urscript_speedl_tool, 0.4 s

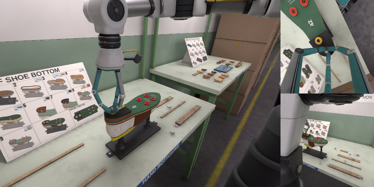R -80 274 416, 0 100 0, -28 0 -96, 9, tips 0 -12 198, 8 3 199, -8 9 200. Base. Camera 482, 2 45 89, 100 -5 0

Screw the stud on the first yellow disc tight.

speedl(in_tool([0.001, 0.001, 0.000, 0.01, 0.00, 0.65]), a=5)
rq_move(238)
set_thumb([0.000, 0.000, 0.000])
set_index([0.000, 0.000, 0.000])
set_middle([0.000, 0.000, 0.000])
set_base([0.000, 0.000, 0.000])
